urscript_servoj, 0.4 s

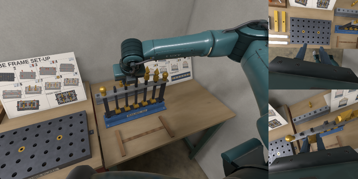R joints 99 40 -101 111 -115 78 82, 521 -153 295, 50 -6 -86, -12 -99 0, 20. L joints 138 71 -117 130 -81 82 47, 386 268 396, 34 -6 -94, -17 -99 0, 43. Torso joints 479. Base. Head -21 42. Camera 107 -30 633, 69 -26 -67, -35 -94 0
servoj([1.7278, 0.7004, -1.7558, 1.9403, -2.0131, 1.3544, 1.4375]) # right
rq_move(208) # right
servoj([2.4122, 1.2450, -2.0416, 2.2684, -1.4208, 1.4268, 0.8170]) # left
rq_move(156) # left
set_torso([0.479])
set_base([0.000, 0.000, 0.0000])
set_head([-0.3615, 0.7337])

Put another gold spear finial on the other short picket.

servoj([1.7007, 0.5772, -1.7311, 1.8747, -2.0126, 1.3253, 1.3888]) # right
rq_move(255) # right
